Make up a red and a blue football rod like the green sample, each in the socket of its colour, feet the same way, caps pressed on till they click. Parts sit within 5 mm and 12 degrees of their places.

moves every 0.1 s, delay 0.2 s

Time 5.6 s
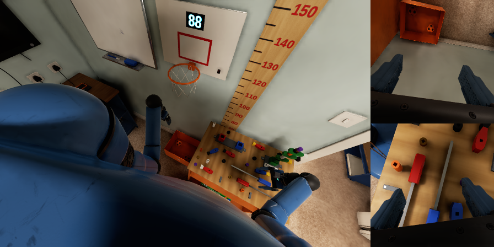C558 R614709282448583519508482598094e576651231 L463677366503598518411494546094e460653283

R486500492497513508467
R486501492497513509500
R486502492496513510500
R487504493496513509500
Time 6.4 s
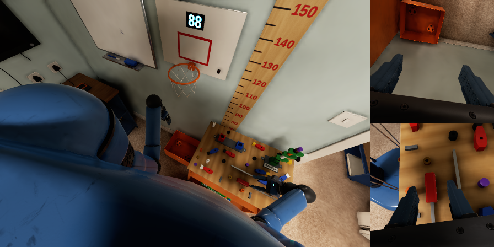C558 R604711276438572531543498590048e569653225 L463677366503598518411494546094e460653283

hold
hold
hold
R500513500
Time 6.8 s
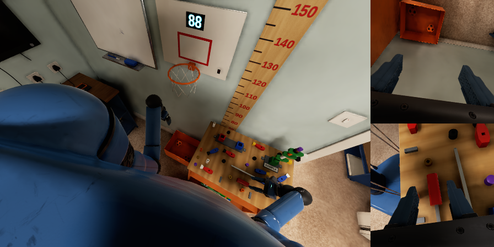C558 R603714276437570533547501588048e569653225 L464677366503598518411494546094e460653283

R500526500
R500531500501500499500
R501530499
R500525499
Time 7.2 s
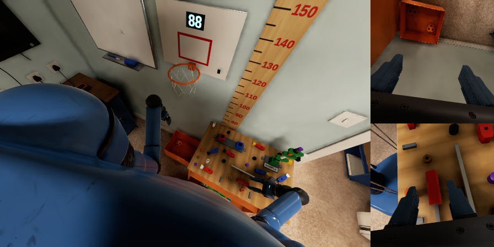C558 R603720276437570533547501588048e571652226 L464677366503598518411494546094e460653283

R500517499
R499509499
hold
hold
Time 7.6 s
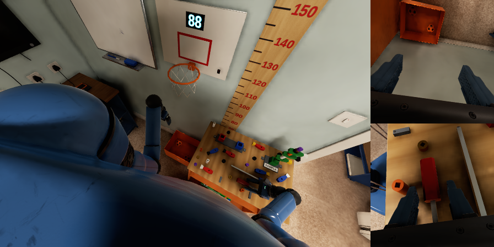C558 R603731275438570534547500588048e575651227 L463677366503598518411494546094e460653283

R500499500500500500460
R500500500500500500460
R500500500500500500460
hold
